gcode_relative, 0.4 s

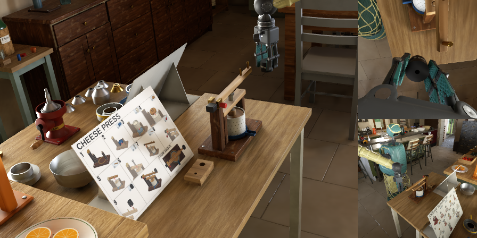R 702 -348 989, 0 1 -100, 95 -30 -1, 45. Camera -75 1129 1681, 57 -67 -48, -79 -60 -11

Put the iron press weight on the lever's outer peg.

G91 G1 X34.9 Y35.4 Z60.5 A0.1 B0.0 C6.4 S34.2
